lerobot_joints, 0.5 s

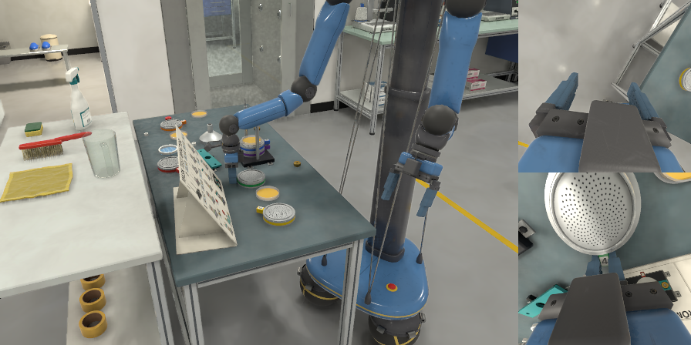R joints 22 16 65 0 -81 -158, 490 -382 15, 0 0 -100, 70 72 0, 17. L joints 17 9 109 11 -94 -22, 548 318 225, 43 -6 -90, -14 -99 0, 93. Torso joints 779. Base. Camera 1454 673 822, -64 -60 -48, -68 73 -2
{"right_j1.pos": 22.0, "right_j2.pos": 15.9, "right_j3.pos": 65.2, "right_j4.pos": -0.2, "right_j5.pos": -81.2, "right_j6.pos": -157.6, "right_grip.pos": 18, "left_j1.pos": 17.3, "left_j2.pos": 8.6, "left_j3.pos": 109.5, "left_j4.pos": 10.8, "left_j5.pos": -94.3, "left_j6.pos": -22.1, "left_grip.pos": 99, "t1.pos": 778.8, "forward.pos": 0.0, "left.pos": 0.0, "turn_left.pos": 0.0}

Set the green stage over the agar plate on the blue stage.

{"right_j1.pos": 22.5, "right_j2.pos": 13.8, "right_j3.pos": 75.7, "right_j4.pos": -0.3, "right_j5.pos": -89.5, "right_j6.pos": -151.6, "right_grip.pos": 0, "left_j1.pos": 17.3, "left_j2.pos": 8.6, "left_j3.pos": 109.5, "left_j4.pos": 10.8, "left_j5.pos": -94.3, "left_j6.pos": -22.1, "left_grip.pos": 99, "t1.pos": 778.8, "forward.pos": -0.1, "left.pos": -0.2, "turn_left.pos": 0.0}
